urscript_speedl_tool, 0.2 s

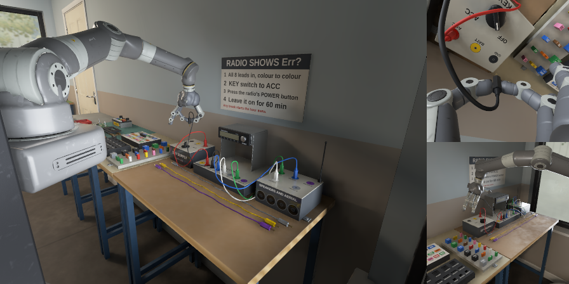R -126 259 1218, -2 97 26, -98 -7 19, 8, tips 0 -18 158, 30 95 176, 0 13 160, -30 105 172. Base. Camera 1323, 0 29 96, 100 -1 0

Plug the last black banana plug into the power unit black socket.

speedl(in_tool([-0.044, -0.015, 0.185, 0.00, 0.00, 0.00]), a=5)
rq_move(255)
set_thumb([0.000, 0.000, 0.000])
set_index([0.000, 0.000, 0.000])
set_middle([0.000, 0.000, 0.000])
set_ring([0.000, 0.000, 0.000])
set_base([0.000, 0.000, 0.00])
